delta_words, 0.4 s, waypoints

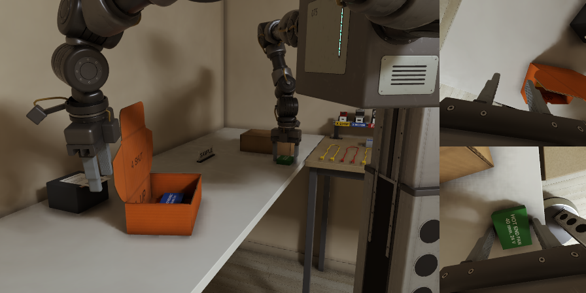R 260 376 1340, 0 100 0, 90 0 -43, 71. L -225 209 627, 1 97 22, 5 -22 97, 48. Base. Camera 1191, 0 23 97, 100 0 0

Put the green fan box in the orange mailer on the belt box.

R right 1 close 6 L right 0 B500500500
